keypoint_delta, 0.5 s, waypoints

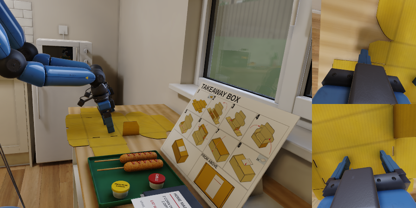R -184 399 1055, 24 97 9, 36 0 -93, 93. L -214 400 1308, 36 92 14, 36 0 -93, 0. Base. Camera 417, 2 26 97, 100 -7 0

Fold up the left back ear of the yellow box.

R500518500498500505502501496 L507500494501500496498500505 B500500500
